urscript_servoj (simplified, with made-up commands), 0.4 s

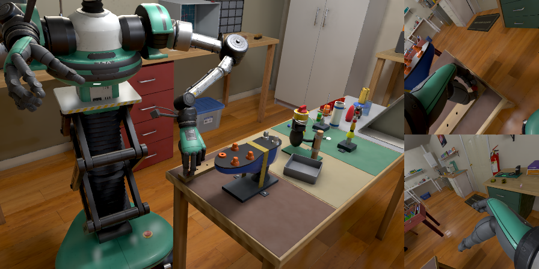R joints 62 64 -35 133 -141 78 -60, 527 -187 409, 63 56 -54, 70 -72 6, 96, tips 15 -12 123, 21 106 124, 4 106 125, -13 107 122, -28 104 102. L joints 72 69 -103 132 22 -56 75, 387 166 32, -1 -1 -100, -98 21 1, 15, tips 15 -32 125, 24 -62 125, 6 -63 126, -10 -40 66, -21 -39 60. Torso joints 268. Base. Camera 1136 -254 614, -75 47 -46, 51 86 5
right: servoj([1.0737, 1.1236, -0.6151, 2.3291, -2.4595, 1.3590, -1.0420])
right: rq_move(0)
right: set_thumb([0.015, -0.012, 0.123])
right: set_index([0.021, 0.106, 0.124])
right: set_middle([0.004, 0.106, 0.125])
right: set_ring([-0.013, 0.107, 0.122])
right: set_little([-0.028, 0.104, 0.102])
left: servoj([1.2652, 1.1979, -1.7921, 2.3068, 0.3854, -0.9698, 1.3089])
left: rq_move(214)
left: set_thumb([0.015, -0.032, 0.125])
left: set_index([0.024, -0.062, 0.125])
left: set_middle([0.006, -0.063, 0.126])
left: set_ring([-0.010, -0.040, 0.066])
left: set_little([-0.021, -0.039, 0.060])
set_torso([0.268])
set_base([0.000, 0.000, 0.0000])

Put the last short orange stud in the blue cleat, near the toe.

left: servoj([1.2625, 1.1969, -1.7928, 2.3052, 0.3821, -0.9683, 1.3109])
left: rq_move(255)
left: set_thumb([0.015, -0.039, 0.123])
left: set_index([0.023, -0.057, 0.125])
left: set_middle([0.006, -0.057, 0.125])
left: set_ring([-0.010, -0.040, 0.065])
left: set_little([-0.021, -0.039, 0.059])
